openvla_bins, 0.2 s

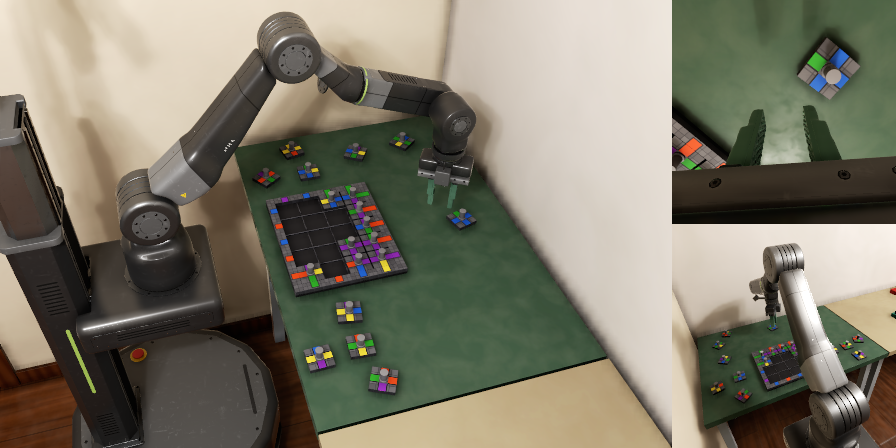R 236 -54 1520, -1 73 69, 96 21 -21, 34. Base. Camera 1079, 0 -73 -69

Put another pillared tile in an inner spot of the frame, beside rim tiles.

158 127 134 128 128 128 79 128 128 128
